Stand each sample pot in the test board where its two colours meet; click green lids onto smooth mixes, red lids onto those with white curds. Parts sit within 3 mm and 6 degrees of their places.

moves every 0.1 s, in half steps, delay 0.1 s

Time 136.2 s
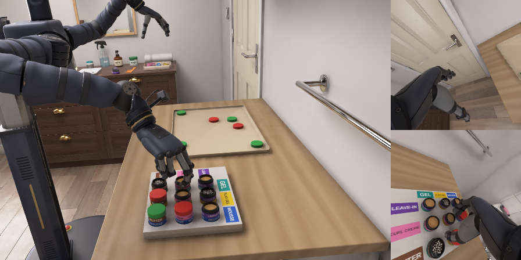C522 R486592416505600496579493439051t517513625i524579625m506579625r490540566l478539559e392521404 L452533637500600500405500468096t515512623i521394624m504394625r487393622l472396602e374525673

R545500597500490500500
R543502598502490500500
R542500600501490502500
R542500600501490502500
R545500599502490500500
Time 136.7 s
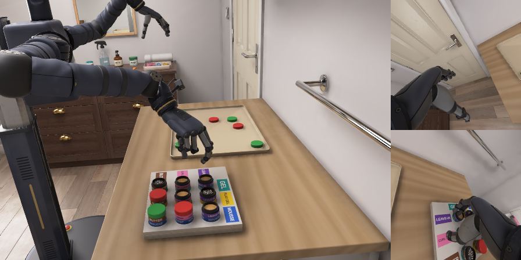C522 R497592443504600497585495447050t516514624i524579625m506579625r490540566l478539559e413527406 L452533637500600500405500468096t515512623i521394624m504394625r487393622l472396602e374525673

R545500597500490500500
R543500596500490502500e590520536
R543500598501490502500e588516545
R545498599502490500500
R543500598500490500500
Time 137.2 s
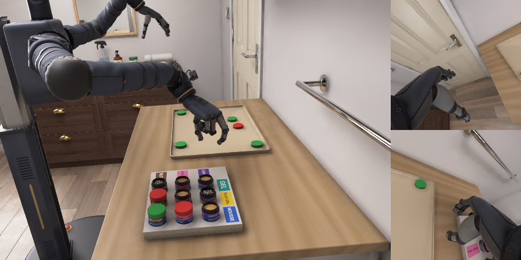C522 R509592469503600498589496455050t516514624i524579625m506579625r490540566l478539559e437532417 L452533637500600500405500468096t515512623i521394624m504394625r487393622l472396602e374524673

R543500598500492500500
R543500598501492502500
R545500597501490502500
R545500597500490500500
R543500598500490500500
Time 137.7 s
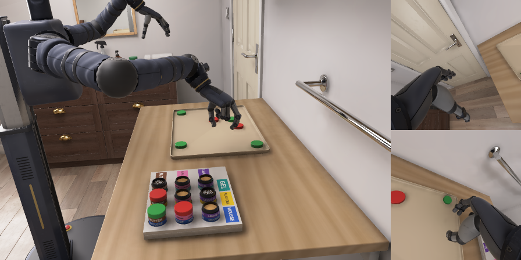C522 R521592496502600498593498463050t516514624i524579625m506579625r490540566l478539559e456537436 L452533637500600500405500468096t515512623i521394624m504394625r487393622l472396602e374524673

R543500598502490500500e553500580
R543502598502490500500e547498581
R541504596502490500500e540506583
R537516587500490500500
R532528573500490500500
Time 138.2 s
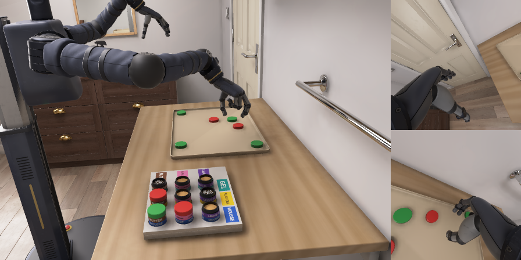C522 R533595524500600499596500473050t516514624i524579625m506579625r490540566l478539559e469538459 L452533637500600500405500468096t515512623i521394624m504394625r487393622l472396602e374524673

R522534546502490500500
R511532521502492499500
R503522505500494498500
hold
R500500500
